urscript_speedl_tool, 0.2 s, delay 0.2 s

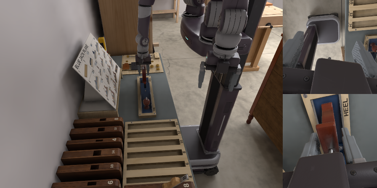R -13 627 1019, 0 100 0, 100 0 3, 44. L 249 393 536, 0 100 1, -97 -1 24, 94. Base. Camera 716, -3 62 79, 100 5 0

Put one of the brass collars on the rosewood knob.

speedl(in_tool([0.001, 0.000, -0.042, 0.00, 0.00, 0.00]), a=5) # right
rq_move(136) # right
speedl(in_tool([0.000, 0.000, 0.000, 0.00, 0.00, 0.00]), a=5) # left
rq_move(0) # left
set_base([0.000, 0.000, 0.00])
